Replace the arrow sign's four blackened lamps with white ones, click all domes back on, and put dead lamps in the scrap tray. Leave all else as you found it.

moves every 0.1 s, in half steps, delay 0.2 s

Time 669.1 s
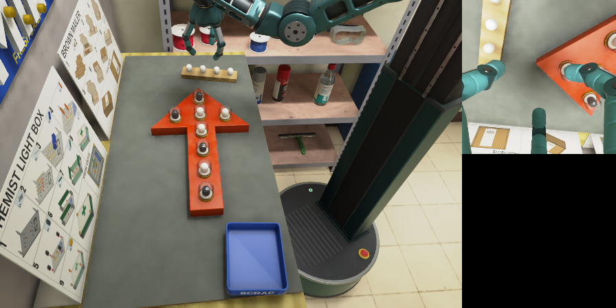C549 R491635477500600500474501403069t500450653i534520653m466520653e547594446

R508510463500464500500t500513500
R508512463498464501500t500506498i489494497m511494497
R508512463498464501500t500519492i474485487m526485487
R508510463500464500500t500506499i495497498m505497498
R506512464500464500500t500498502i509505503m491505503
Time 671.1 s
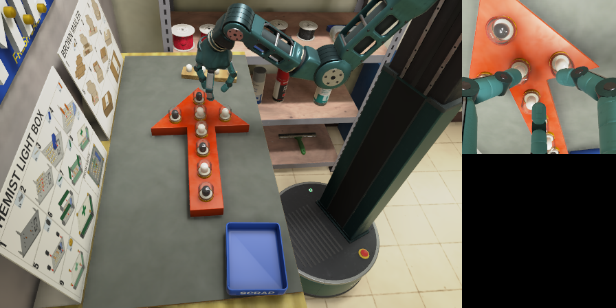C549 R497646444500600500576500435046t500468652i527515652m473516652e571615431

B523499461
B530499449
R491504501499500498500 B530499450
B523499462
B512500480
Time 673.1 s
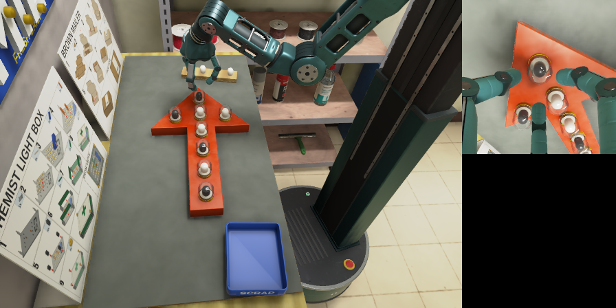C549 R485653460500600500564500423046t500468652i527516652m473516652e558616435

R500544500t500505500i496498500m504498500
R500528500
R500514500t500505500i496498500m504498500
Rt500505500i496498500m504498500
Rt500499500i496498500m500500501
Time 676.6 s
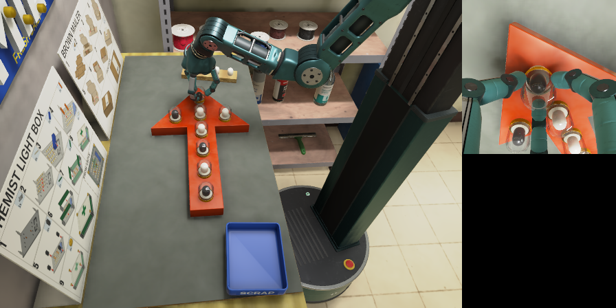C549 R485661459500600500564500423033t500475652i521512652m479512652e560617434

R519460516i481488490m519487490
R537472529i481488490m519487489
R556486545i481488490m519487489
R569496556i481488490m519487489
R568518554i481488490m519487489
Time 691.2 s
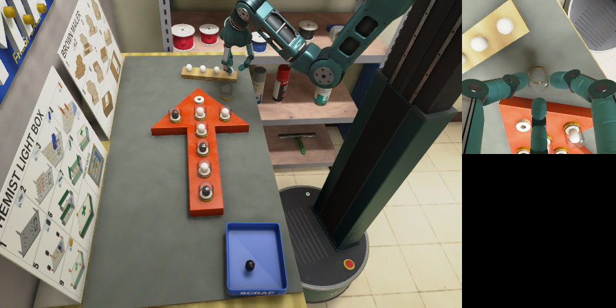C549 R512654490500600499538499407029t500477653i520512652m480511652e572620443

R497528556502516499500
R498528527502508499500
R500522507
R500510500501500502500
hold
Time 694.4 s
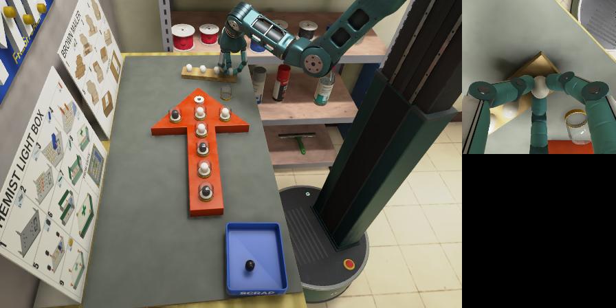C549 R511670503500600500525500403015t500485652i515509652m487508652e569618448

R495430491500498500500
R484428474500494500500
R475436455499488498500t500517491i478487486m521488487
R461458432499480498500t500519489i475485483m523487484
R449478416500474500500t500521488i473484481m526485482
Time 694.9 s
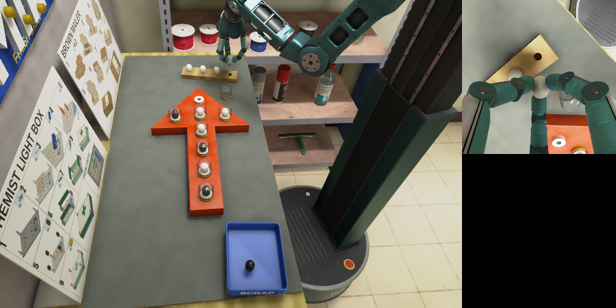C549 R509654499500600500528500404015t500486652i515509652m487508652e567618448

R445492407500472500500t500520489i474485482m524486483
R446500404500472500500t500515492i479488487m519489488
R445504407500472500500
R447508410498474501500
R455518422498478501500
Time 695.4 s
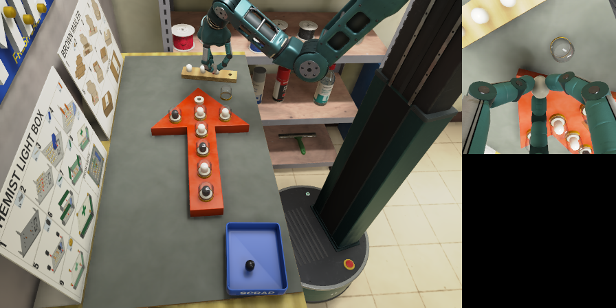C549 R495650475500600501551501414015t500486652i515509652m487508652e562617441

R463528440498482501500
R480532468498490501500
R493528488
R499516498
R501504502500500500500
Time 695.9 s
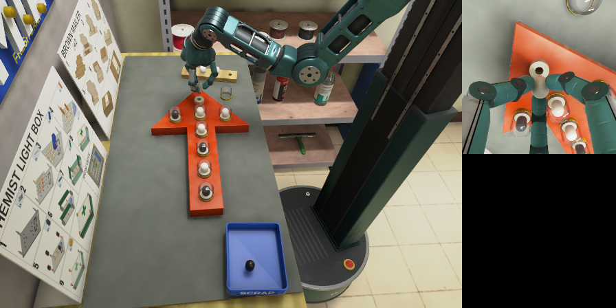C549 R485656459500600500564500423015t500486652i515509652m487508652e559617435

Ri479487487
R500500500
R500502500
R500510500
R500518500
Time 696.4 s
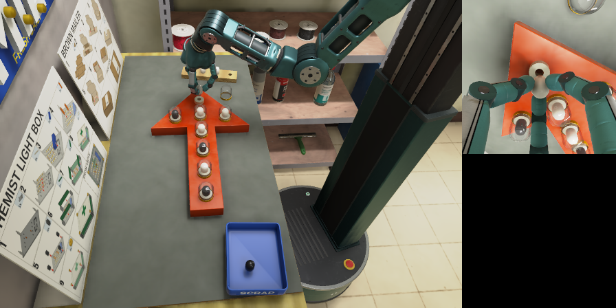C549 R485657459500600500564500423015t500485652i515509652m487508652e559617434

R498520501
R498516501
R500514500
R502512499
R502508499
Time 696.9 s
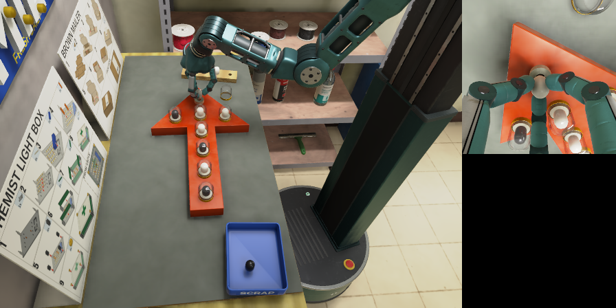C549 R485662460500600500564500423015t500485652i515509652m487508652e560617434

R500502500
hold
hold
R500506500t500516492i478487486m520490488
R500512500t500517491i478486485m521489487
R500516500
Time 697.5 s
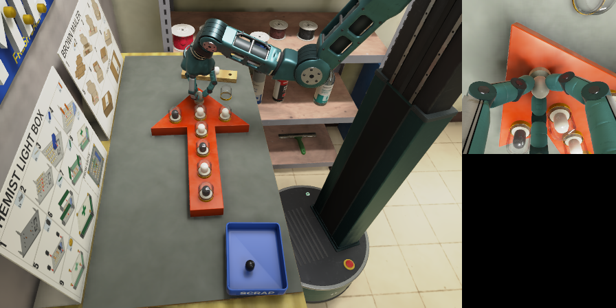C549 R485663460500600500564500423015t500485652i515509652m487508652e560617434

R502520499t500519489i475485482m524488484
R502526499t500521487i472483480m527486481
R500532500t500523486i470482478m529485479
Rt500523486m529483478
Ri470483479
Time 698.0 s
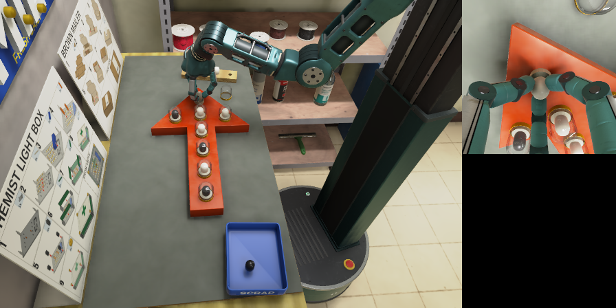C549 R485664460499600501564501423014t500486651i515508651m487507651e560617434

hold
hold
R500514500t500512494i484491491m516491491
R500500500t500499500i499500500m501500500
R500500500i501500500m499500500
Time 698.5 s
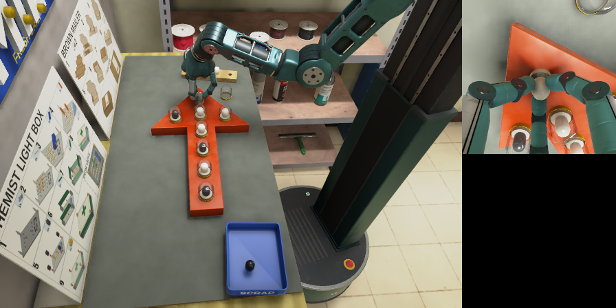C549 R485665459499600501564501423014t500486651i515509651m487507651e560617434

Rt500499500i501500500m499500500
Rt500498499i501500499m499501499
Ri501501499m498501499
Rt500490500i507504500m492505500
Rt500485501i511506501m488507501
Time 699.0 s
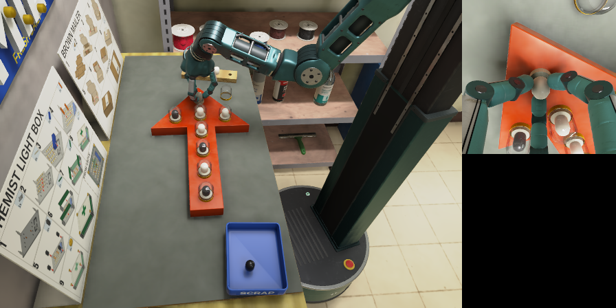C549 R485664459500600500564500423019t500483651i517510652m485509652e560617434

Rt500488501i508505501
R500498500t500494501
Ri502501500
R500494500
R500484500
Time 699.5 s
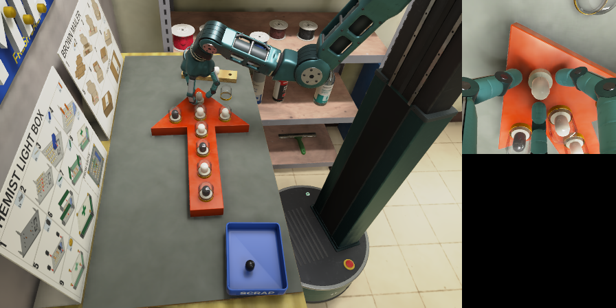C549 R485664460500600500564500423045t500469652i527515652m473515652e560617434

R501472502
R508460505
R522460517
R541470533
R559484546
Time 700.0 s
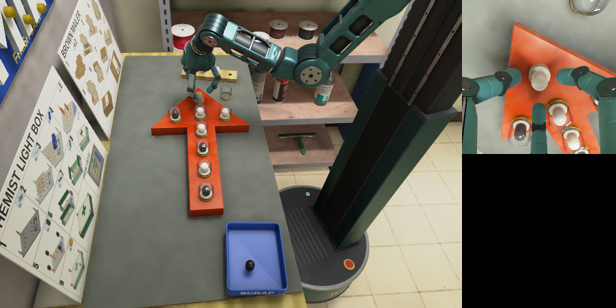C549 R486657460500600500564500423047t500468652i528516652m472516652e561617435

R571494555500502500500
R571508555
R559522546
R540528532
R521526515
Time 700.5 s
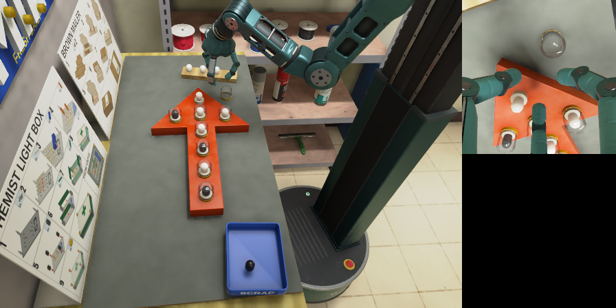C549 R501655472499600500564500423047t500468652i528516652m472516652e571621437

R508520505
hold
hold
hold
R500512500
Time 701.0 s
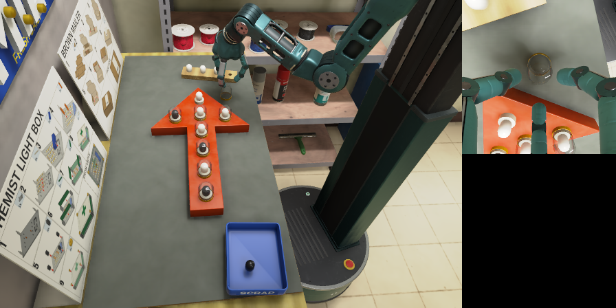C549 R507660477500600500564500423047t500468652i528516652m472516652e576623437

R500526500
R500544500500502500500
R500554500t500503500i498499500m502499500
R500546500500500500500t500505500i496498500m504498500
R500532500t500505500
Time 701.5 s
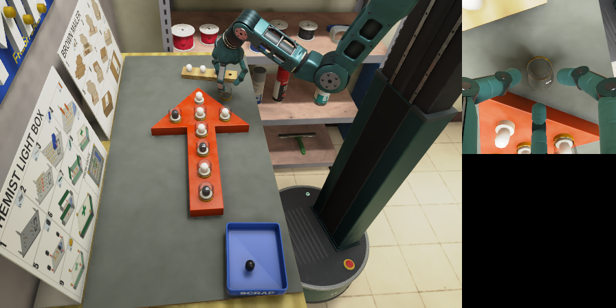C549 R507666477500600500563500422047t500468652i528516652m472516652e577623436

R502516499t500505500i496498500m504498500
Rt500505500i496498500m504498500
R500500500t500505500i496498500m504498500
Rt500503498i496498498m504498498
Rt500509495i488493494m513493494
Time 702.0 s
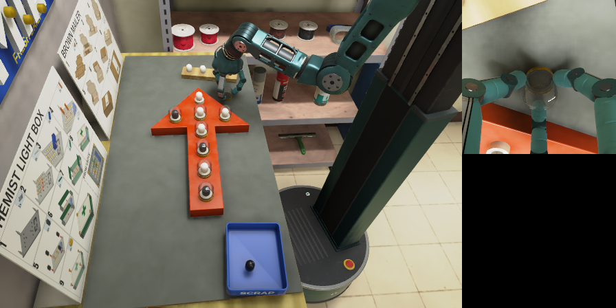C549 R507673477500600500563500422036t500475653i523513653m477513653e578623436

Rt500516492i480489489m520488489
Rt500517493i479488489m521488489
hold
R500498500
R500486500
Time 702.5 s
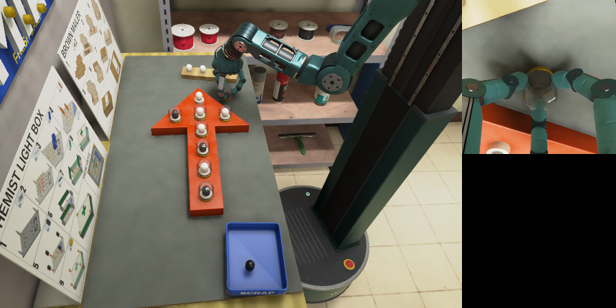C549 R507673477500600500563500422032t500477652i522513651m478513652e578623436

R500472500
R497450499
R492430495
R481422484
R466428471
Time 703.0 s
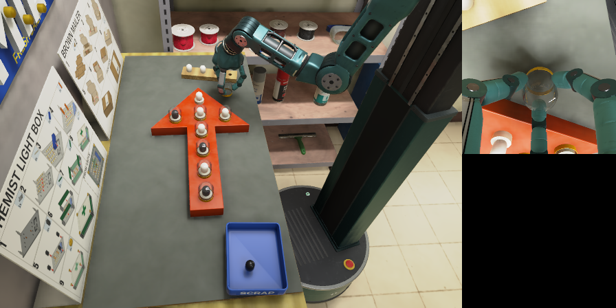C549 R507667477500600500563500422032t500477652i522513651m478513652e577623436

R443450457499498498500
R429474445
R428492443500498500500
R439504450
R459512467
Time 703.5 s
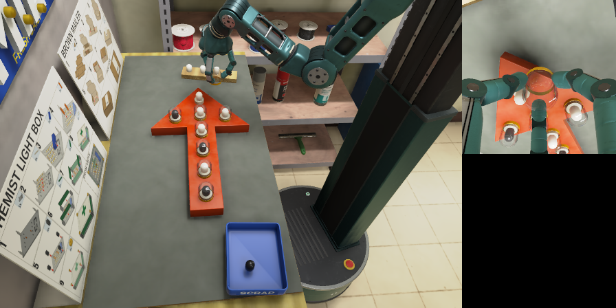C549 R495652467500600500564500423032t500477652i522513651m478513652e565619437

R477514481
R490510492
hold
hold
hold
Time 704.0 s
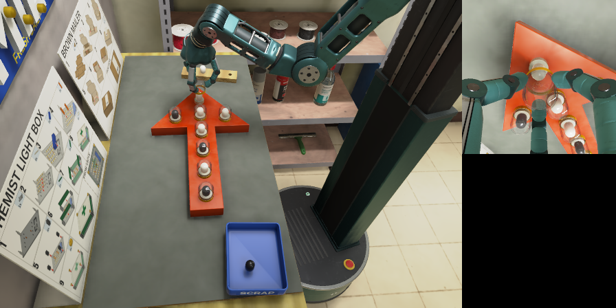C549 R485654459500600500564500423032t500477652i522512651m478513652e558616434

R501510502
R499522503
R499532503
R500536500
R500528500
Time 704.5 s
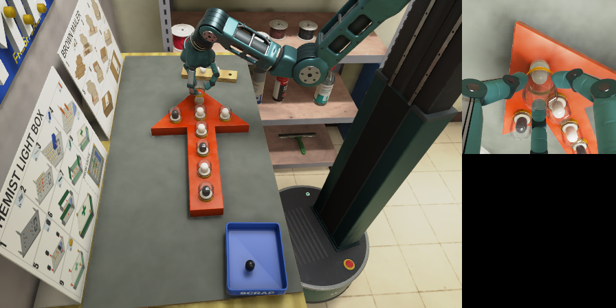C549 R485657460500600500564500423032t500477652i522512651m478513652e559617435

R500518500
R500514500
R502512499
hold
hold
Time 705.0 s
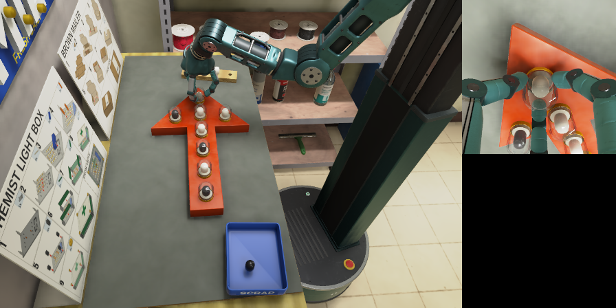C549 R485664460500600500564500423032t500477652i522512651m478513652e560617434

hold
R500506500t500522489i472484484m528484483
R500514500t500523488i470483482m530483481
R500518500t500524487i470483481
R500520500m530483481
R500526500
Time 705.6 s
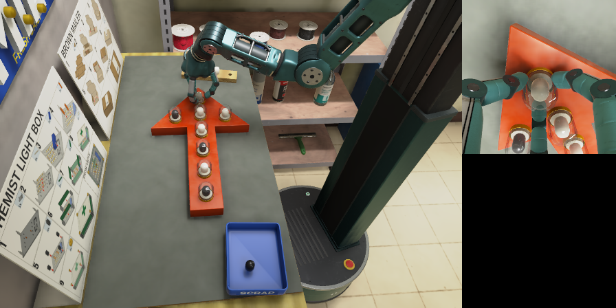C549 R485665460500600500564500423031t500478651i521512651m479512651e561617434

R500530500
R499530498
hold
hold
R500514500t500512495i484491493m516491493
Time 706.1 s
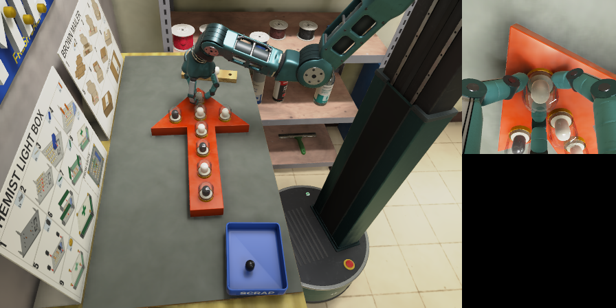C549 R485666460498600501564501423031t500478651i521512651m479512651e560617434

R500502500t500499500i499500500m501500500
R500500500i501500500m499500500
Rt500499500i501500500
Rt500498500i501500500m499501500
Rt500498500i501501500m499501500
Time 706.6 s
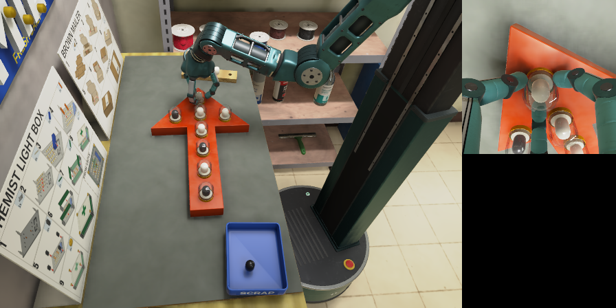C549 R485665460500600500564500423035t500476651i523514651m477513651e561617434

Rt500497500i502501500m498501500
R497498499i501501500
R497490499t500497500
R500476500t500497501i501501501m498501501
R501462497500498500500i502501501
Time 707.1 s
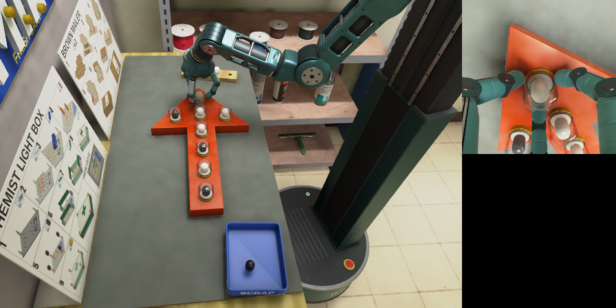C549 R485665460500600500564500423041t500472651i525514651m475514651e560617434

R496454493500496500500t500498501
R482458478500492500500m499501500
R468468459500484500500t500499500
R455482441500476500500t500499500
R447492429500472500500
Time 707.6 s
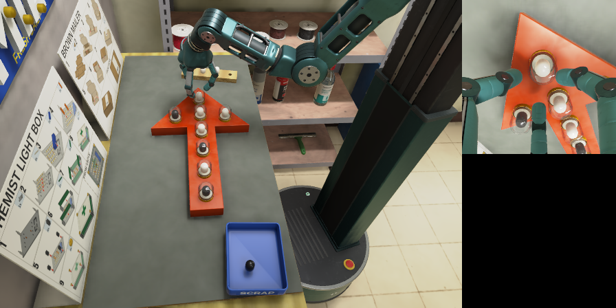C549 R481654455500600500569500428045t500469652i527515652m473516652e556615433

R451498432500474500500
R459498445500478500500
R472500461500484500500
R481500477498490501500
R491500489
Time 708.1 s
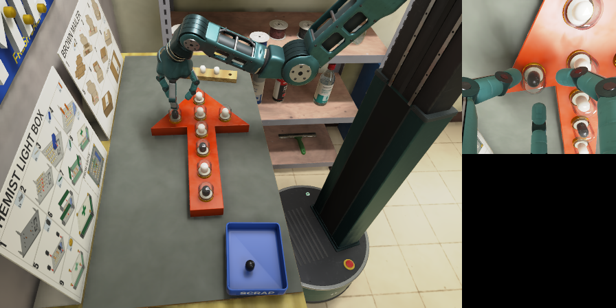C549 R470653440500600501583500444046t500469652i527515652m473516652e549611429

hold
hold
hold
R501510502
R501524502
R502540499
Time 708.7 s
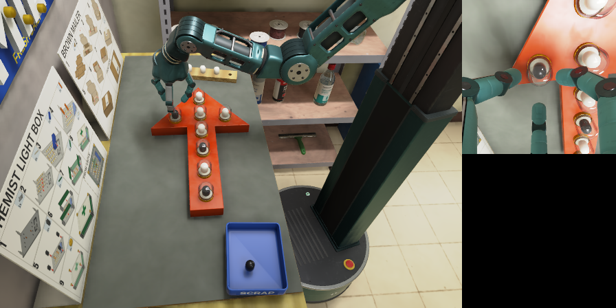C549 R468653437500600500585500447046t500469652i527515652m473516652e548610428

R502548499t500503500i498499500m502499500
R500542500t500505500i496498500m504498500
R500530500t500505500
R500514500t500505500i496498500m504498500
Rt500505500i496498500m504498500
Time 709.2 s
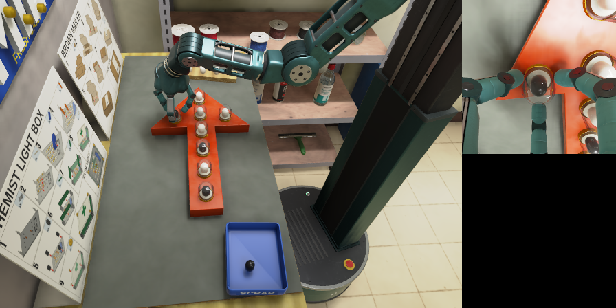C549 R468664437500600500584500447040t500472652i524514652m475514652e549611428

R500500500t500499500i499499500m504498500
Rt500503499i496498499m503498499
Rt500510496i488493495m511493495
Rt500514494i484491492m515491492
hold
Rt500513495i484491492m515491493
Rt500515494i481489491m518489491
R500494500t500517493i479488489m520488490
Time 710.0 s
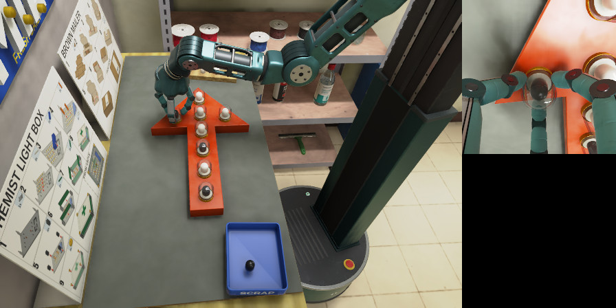C549 R468665437500600500584500446033t500476652i521512652m479512652e549611428

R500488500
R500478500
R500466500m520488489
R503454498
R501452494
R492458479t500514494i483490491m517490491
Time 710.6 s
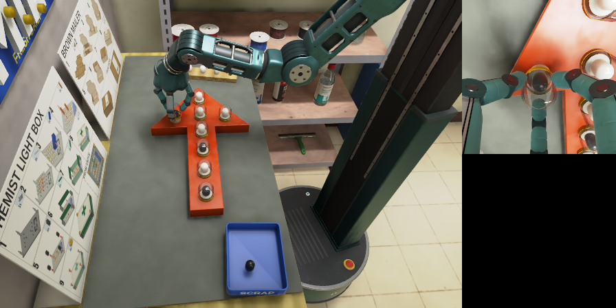C549 R468660437500600500584500446032t500476652i521512652m479512652e549611428

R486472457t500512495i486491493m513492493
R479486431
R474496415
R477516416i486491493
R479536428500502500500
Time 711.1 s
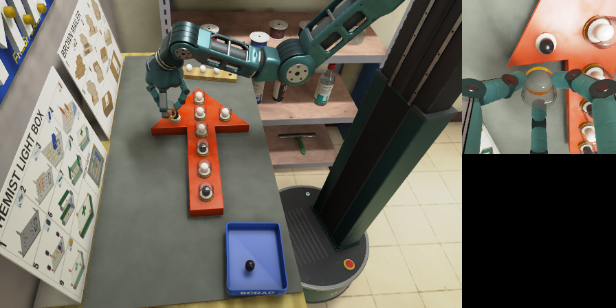C549 R465652426500600500584500447032t500476652i521512652m479512652e545608424

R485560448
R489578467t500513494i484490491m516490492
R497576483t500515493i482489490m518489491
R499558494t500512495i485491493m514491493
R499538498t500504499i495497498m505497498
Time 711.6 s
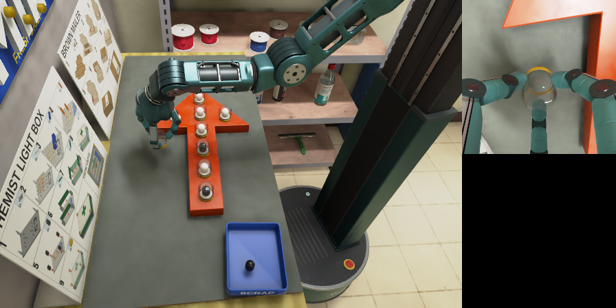C549 R460668411500600500584500446032t500476652i521512652m479512651e539602415

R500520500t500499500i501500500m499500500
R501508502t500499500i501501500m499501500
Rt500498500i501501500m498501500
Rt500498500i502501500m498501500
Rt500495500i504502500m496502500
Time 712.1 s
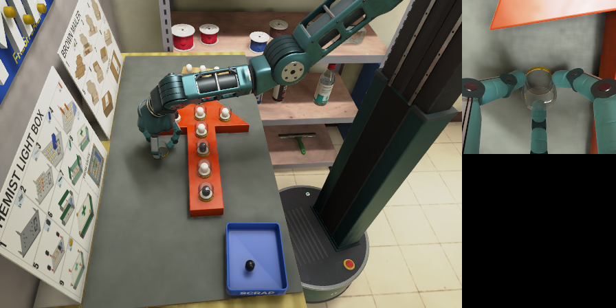C549 R460674410500600500584500446036t500474652i523513652m477513652e538601415

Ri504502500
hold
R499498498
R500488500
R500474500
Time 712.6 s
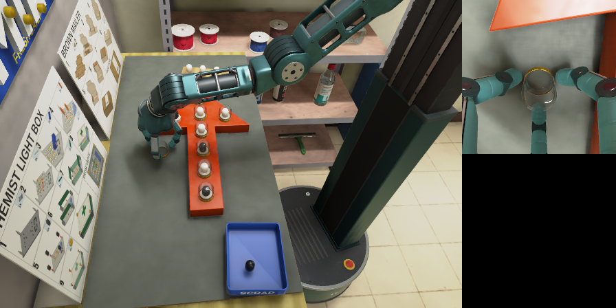C549 R460674410500600500584500446046t500469652i527515652m473516652e538601415

R501452502
R502434508t500503500i498499500m501499500
R507432524t500505500i496498500m503498500
R513438544t500505500
R521460569t500505500i496498500m503498500
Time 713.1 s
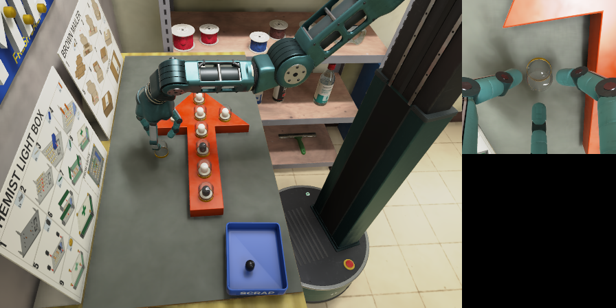C549 R461660413499600500584501446042t500471652i526515652m474515652e541604416

R524478586i496498500m503498500
R526494585m503498500
R522502574t500501500m503498500
R515508552502498499500t500505498i495497498m504498498
R509508530t500501500i499500500m501500500
